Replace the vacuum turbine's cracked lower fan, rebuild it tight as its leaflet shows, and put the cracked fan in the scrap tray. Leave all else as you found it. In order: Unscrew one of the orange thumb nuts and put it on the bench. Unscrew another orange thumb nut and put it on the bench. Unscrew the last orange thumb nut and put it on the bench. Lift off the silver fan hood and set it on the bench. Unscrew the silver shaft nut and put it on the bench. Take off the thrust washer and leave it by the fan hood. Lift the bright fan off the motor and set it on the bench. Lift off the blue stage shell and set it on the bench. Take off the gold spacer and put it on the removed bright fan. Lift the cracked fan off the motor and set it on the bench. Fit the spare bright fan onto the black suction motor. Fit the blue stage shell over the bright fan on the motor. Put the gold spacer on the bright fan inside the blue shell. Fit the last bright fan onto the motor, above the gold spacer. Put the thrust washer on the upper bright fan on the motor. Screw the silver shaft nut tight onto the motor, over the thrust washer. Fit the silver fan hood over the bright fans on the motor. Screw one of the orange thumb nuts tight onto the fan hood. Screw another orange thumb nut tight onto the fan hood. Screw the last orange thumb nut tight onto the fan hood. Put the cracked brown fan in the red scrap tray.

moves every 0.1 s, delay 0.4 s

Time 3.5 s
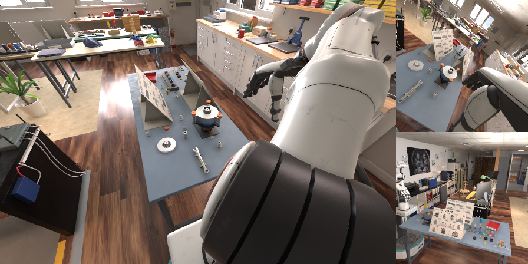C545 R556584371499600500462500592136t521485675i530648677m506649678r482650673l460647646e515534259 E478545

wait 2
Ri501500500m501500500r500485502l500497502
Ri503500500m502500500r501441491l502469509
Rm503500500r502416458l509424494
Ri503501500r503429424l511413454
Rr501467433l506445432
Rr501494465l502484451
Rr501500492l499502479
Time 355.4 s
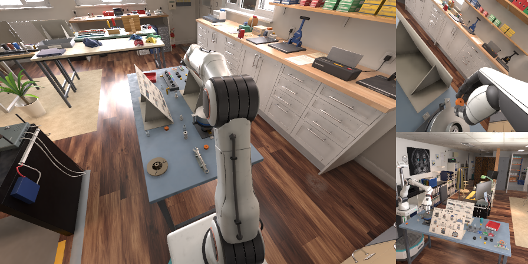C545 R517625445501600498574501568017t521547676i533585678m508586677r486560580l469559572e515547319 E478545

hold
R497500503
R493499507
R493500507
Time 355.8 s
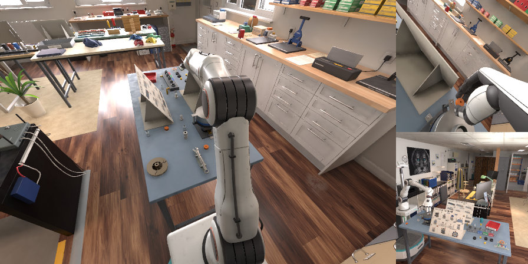C545 R517627446500600500573500568017t521547676i533585678m508586677r486560580l469559572e515547319 E478545

R495500504
R498501502
R500502500
R501504499
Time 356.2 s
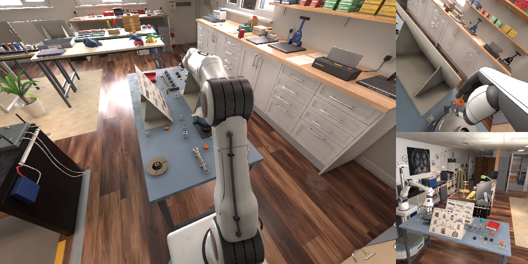C545 R514628448500600500574500568017t521547676i533585678m508586677r486560580l469559572e514549322 E478545

R500505499
R500505499
R500505499
hold
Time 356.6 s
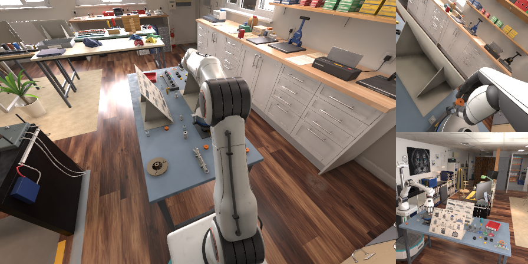C545 R514629449500600500573500568017t521547676i533585678m508586677r486560580l469559572e514549323 E478545

hold
R501500500500516500500
R501500500501532500500
R500500500500536500500
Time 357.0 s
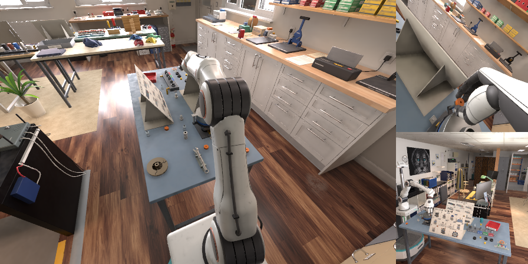C545 R514631449500600500573500568017t521547676i533585678m508586677r486560580l469559572e513549323 E478545

R500500500499531500500
R501500500499527500500
R501500499499525500500
R501500499499522500500
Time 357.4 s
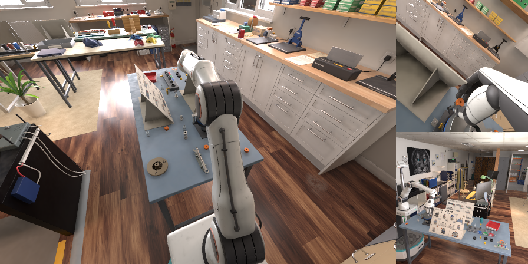C545 R514631449500600501593500537017t521547676i533584678m508586677r486560580l469559572e510557332 E478545

R501500499499513500500
hold
hold
hold
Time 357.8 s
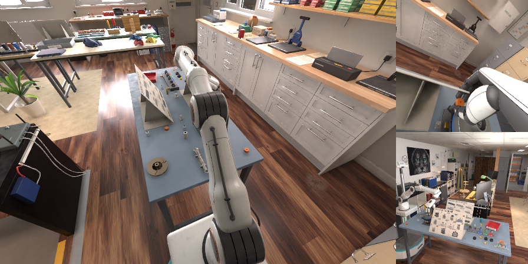C545 R514631449500600500600500499017t520547676i533584678m508586677r486560580l469559572e506573344 E478545

R500500499500500500500
Rt502512497i499494498m500495498
Rt501503499i500498499m500498499
Rt500499500i500501500m500501500
Rt500499500i500501500m500501500
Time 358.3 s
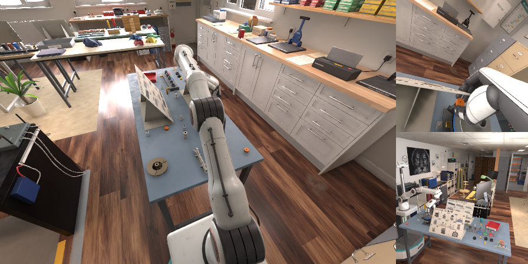C545 R514631449500600500600500496017t520547676i533584678m508586677r486560580l469559572e506576345 E478545

Rt500498500i500502500m500502500
Rt500498500i500502500m500502500
R501500498t501494500i500507500m500506500r500499502l500499502
Rt501493500m500506500r500499505l501497504
Rt501494500m500504500r500499505l501497508
Rt501498500r500498509l500499505
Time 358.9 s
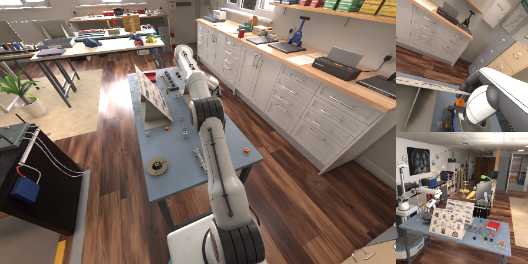C545 R514631449500600500600500496022t520544676i534587678m508589678r486560580l469559572e505576346 E478545

R501499499500498500500t501501500l500499503
R501499499500489500500r500499507l500500502
R501498498500480500500r500500503l501500502
R501497497500477500500r500500503l501500502
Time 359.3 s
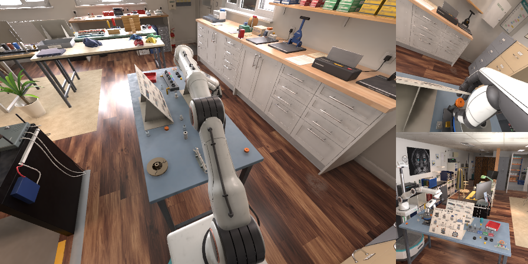C545 R514631449500600500600500496035t521538676i534593678m508594678r486558586l469556579e506575345 E478545

R500497497501476500500l501500502
R500498498501471500500l500500502
R500498498501465501500l500500502
R501497499501466501500
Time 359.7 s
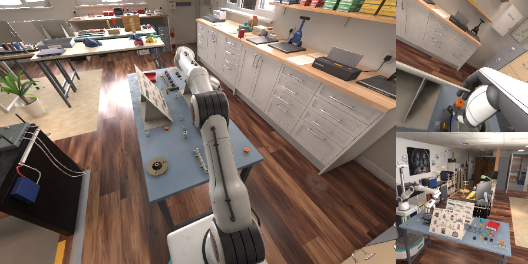C545 R514631449501600499598500521033t522539676i534593678m508594678r486557593l469556581e508564337 E478545

R500497499502480501500l501499501
R500498499502494500500
R500499499501499500500
hold
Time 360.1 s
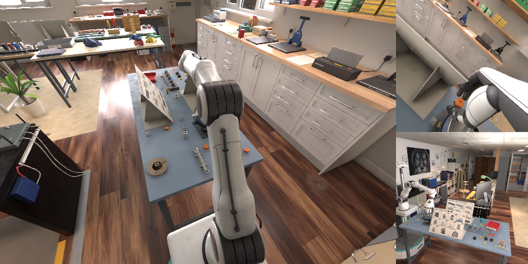C545 R514631449500600499577500563033t522539676i534593678m508594678r486557594l469556584e513551325 E478545

hold
Rt500502500i500497500m501497500
Rt500504500i500495500m501496500
Rm500496500
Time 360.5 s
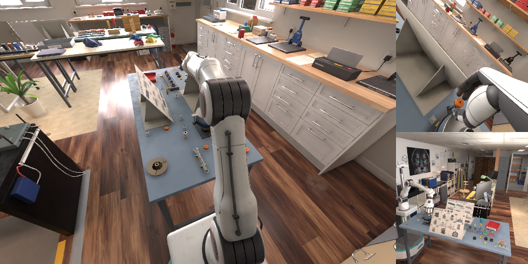C545 R514631449500600500574500568033t522539676i534593678m508594678r486557594l470555584e514549323 E478545

Rt500503500i500495500m500495500
Rt500503500i500495500m500496500
Rt500503500i500495500m500496500
Rt500499500i500499500m500495500
hold
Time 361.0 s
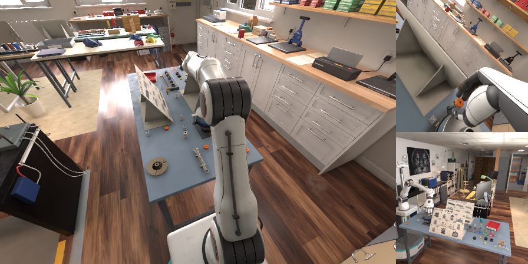C545 R514631449500600500574500568026t522543676i534589678m509590678r486557594l470555584e514549323 E478545

Rt500501500i500498500m499500500
Rt500508498i499495498m500498498r500500498l500500499
Rt501512498i499493498m500496498r500500496l501500496
Rt500510498i499494498m500496498r500500496
R500499499500504500500t501510497i499494498m500496498r500500496l501501496
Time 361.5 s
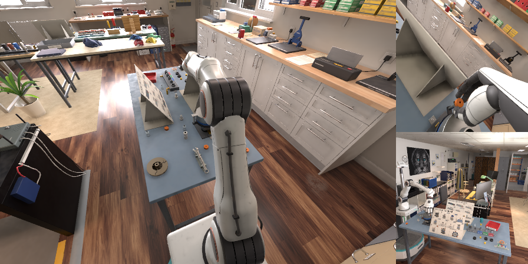C545 R514631449500600500574500568021t522543677i534586679m509585678r486557594l470555584e514549323 E478545

R500499499500518500500t501512497i499493498m500495498r500500496l501501496
R500499499500532500500t501513497i498492498m500494498r500500496
R500499499500536500500t502515496i498491497r500501496l500501497
R501499499500532500500t502516495i498490497m499493497r499501496l500501497
R501499499499528500500t503517495m499492497r499501496l500501497
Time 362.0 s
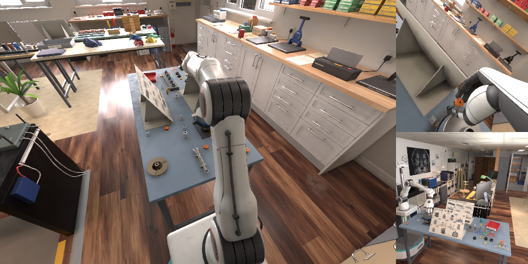C545 R514631449500600500578500563018t521545676i534585678m509585677r486557589l470556580e512551325 E478545

R501499498499526500500r499501496l500501497
R501499498499519500500
R501499498499509500500r500502498l500501498
hold
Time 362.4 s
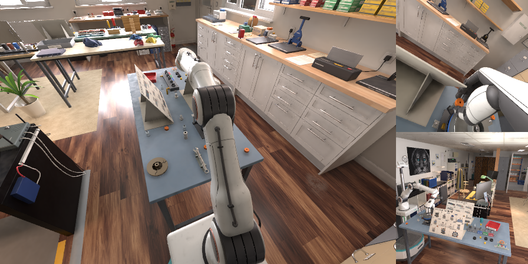C545 R514631449500600501598500518017t521546676i534584678m509584677r486557584l470557575e507565338 E478545

hold
Rt502512497i498493498m500495498
Rt500504499i499498499m500499499
Rt500499500i500501500m500501500r500499500
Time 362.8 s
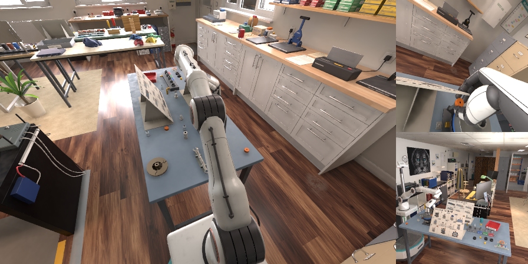C545 R514631449500600500600500496017t521546676i534584678m509584677r486559581l469559573e506574344 E478545

Rt500499500i500501500m500502500
Rt500498500i500502500m500502500
Rt500498500i500502500m500503500
Rt500494499i500508499m500507500r500500502l500499502
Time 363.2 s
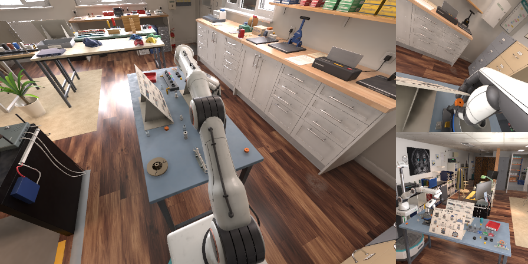C545 R514631449500600500600500496020t521544677i534585678m509585677r486559580l469559572e506574345 E478545

Rt500495500i500507500r500497504l501496504
Rt500498500m500505500r500499508l501498507
Rr500499506l501499505
R500499499500497500500l500500503
R500499499500487500500r500500503l500500502
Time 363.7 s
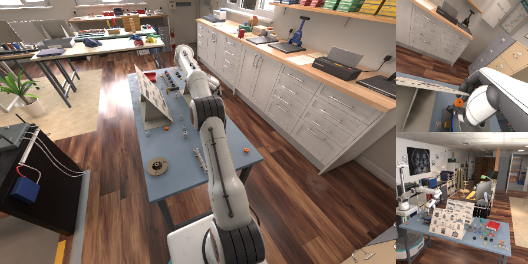C545 R514631448500600500600500496032t521539676i534592678m509591677r486557582l469557574e506574345 E478545

R501498499500478500500r500500503l500500502
R500496499501474500500r500500503l501500502
R503497500504479501500r500500503l501500502
R510498501509490503500l500500503
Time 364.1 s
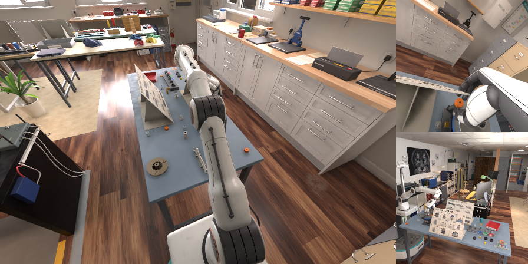C545 R514631448500600499600500505033t521539676i534594678m509593677r486556589l469556580e507570342 E478545

R511498504510498503500r499501502
R507498508l500500502
R506499512t501506500
R510500512501501500500t502509499
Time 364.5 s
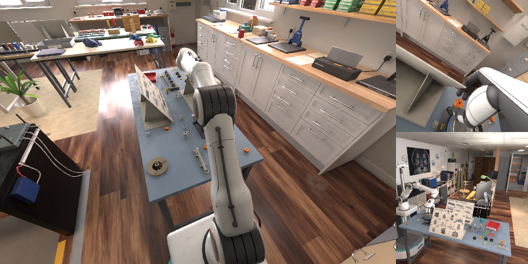C545 R516631449498600504595500533035t521537677i534594678m509593677r486556593l470556583e511556331 E478545

R514500507t502511499
R517499502t501513498
R516499496t497514498
R513499491t495509498
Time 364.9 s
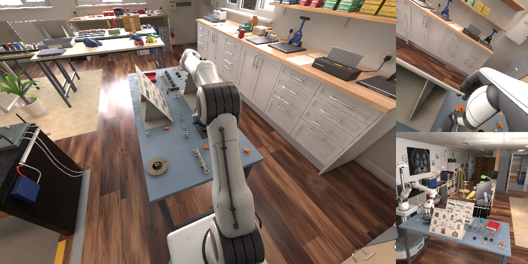C545 R518630454497600509595500532041t522531678i534594678m509593677r486557594l469556584e512557332 E478545

R510499487t491508498
R504499484t492501499
R497499486t497497500
R492499489t500493501
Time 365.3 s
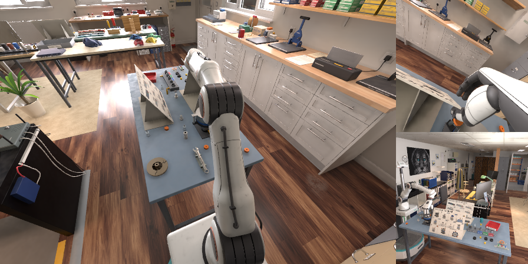C545 R524630454497599510595500531027t527545676i534594678m509593677r486557594l469556584e514556331 E478545

R489500492t502491502
R486499497t502488503
R485500502t504486503
R485501507t506485503
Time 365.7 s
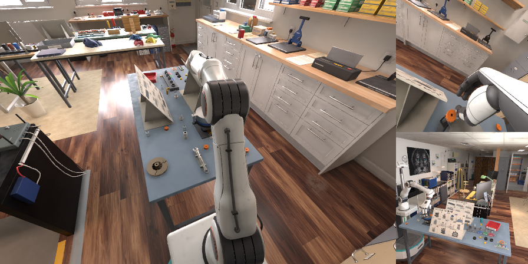C545 R524630448497599510595500532023t519549674i534594678m509593677r486557594l469556584e514552326 E478545

R488501511t511484503
R494501515t515491502
R503500515t511499501
R509499511t503504500
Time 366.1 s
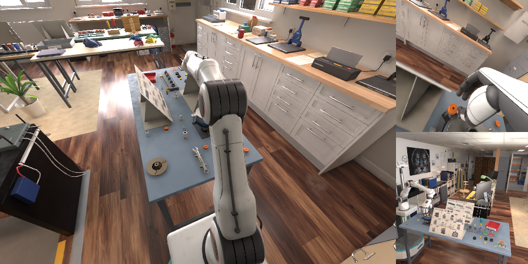C545 R519630448497599510595500532033t511539676i534594678m509593677r486557594l469556584e512553327 E478545

R512499506t497508499
R514499501t495508499
R513499496t494509499
R513499491t492508499
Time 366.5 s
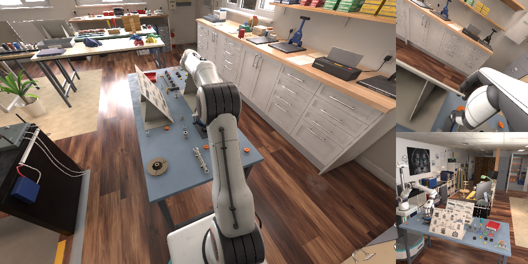C545 R519631454497600509595500532041t527531678i534594678m509593677r486557594l469556584e512557332 E478545

R509499487t490506498
R505499483t485505498
R497499483t487498499
R491500487t493496500
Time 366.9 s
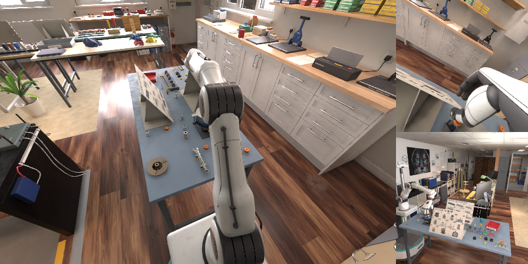C545 R524631454497599510595500531034t531538678i534594678m509593677r486557594l469556584e514556331 E478545

R488500492t498495501
R487499497t502494502
R487500501t504494502
R487500506t507494502
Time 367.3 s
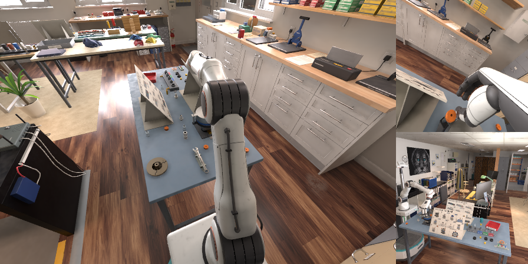C545 R523631448497599510595500532027t515545675i534594678m509593677r486557594l469556584e514552326 E478545

R491500511t510494502
R497500515t513498501
R504500514t513503500
R510499511t509507499
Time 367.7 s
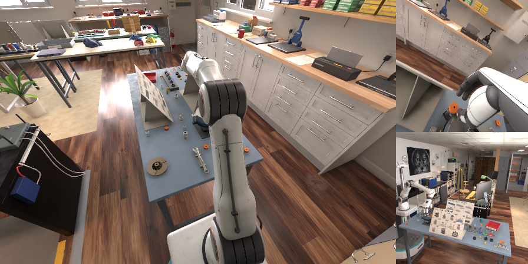C545 R518631448497599510595500532034t511539676i534594678m509593677r486557594l469556584e512553327 E478545

R513498507t505508499
R515499502t501509499
R515499496t498509498
R513499491t495508498
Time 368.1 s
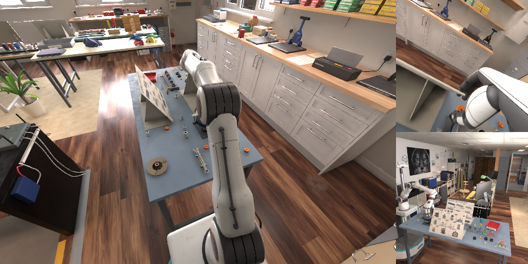C545 R519631454497600509595500532040t525532678i534594678m509593677r486557594l469556584e512557332 E478545

R509499487t492506499
R504500485t490501500
R498500485t491497501
R492500488t494494501
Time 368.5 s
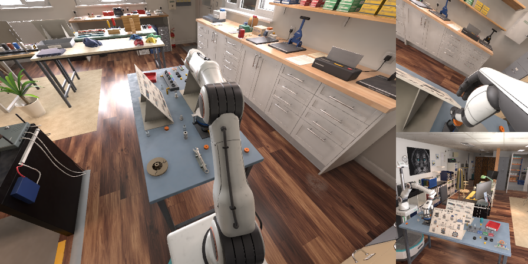C545 R524631454497599510595500532030t530543676i534594678m509593677r486557594l469556584e514556330 E478545

R487500491t496491502
R485499496t498489502
R485500501t501487503
R486501507t505487503
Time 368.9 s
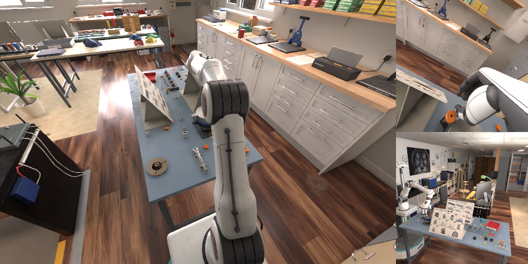C545 R524631448497599510595500532023t520549675i534594678m509593677r486557594l469556584e514552326 E478545

R489500511t510488503
R496501514t513495502
R504500514t510501500
R509499511t506504499
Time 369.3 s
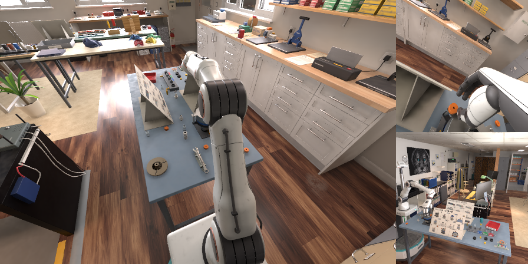C545 R518630449497599510595500532034t511538676i534594678m509593677r486557594l469556584e512553327 E478545

R512498506t503506499
R514498501t500507499
R514499496t497508499
R513499491t494509499
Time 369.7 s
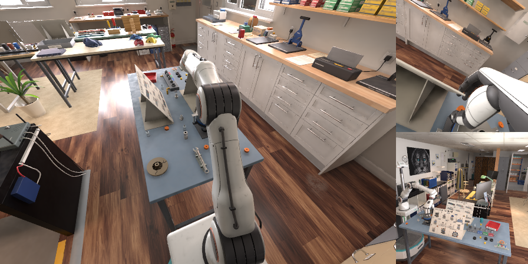C545 R519631454497600509595500532041t525531678i534594678m509593677r486557594l469556584e512557332 E478545

R510500487t491509498
R504500484t488505499
R497499484t487499499
R491500486t491495501
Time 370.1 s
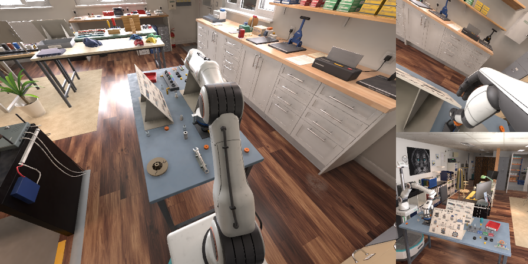C545 R524631454497599510595500531034t533538677i534594678m509593677r486557594l469556584e514556331 E478545

R487500491t493492501
R485500495t495488502
R485500501t499487503
R485501506t503485504
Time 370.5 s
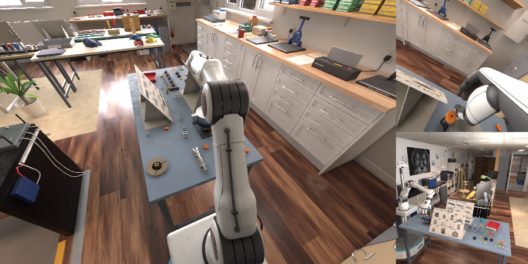C545 R524631448497599510595500531022t521550674i534594678m509593677r486557594l469556584e514552326 E478545

R483501506497500500500t507482505
R480501503492500498500t511480505
R481501501492491497500t514478505
R489503501496476498500t515489502
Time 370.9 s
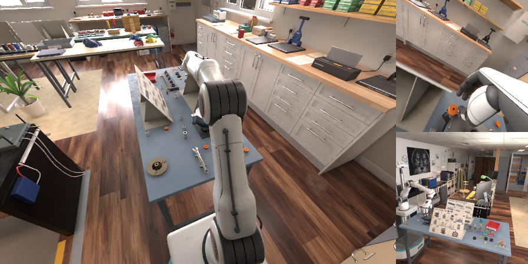C545 R520631449497600510595499532022t509550673i534594678m509593677r486557594l469556584e512553327 E478545

R499499498499466499500t504504500
R502497497501472500500t500509499
R500498498501487501500t497509499
hold
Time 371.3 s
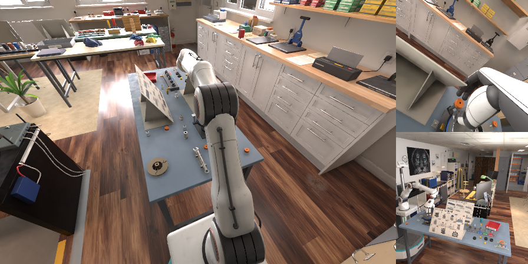C545 R514632449501600500588500547043t522529678i534594678m509594677r486557594l469556584e511555329 E478545

R500499499
hold
hold
hold
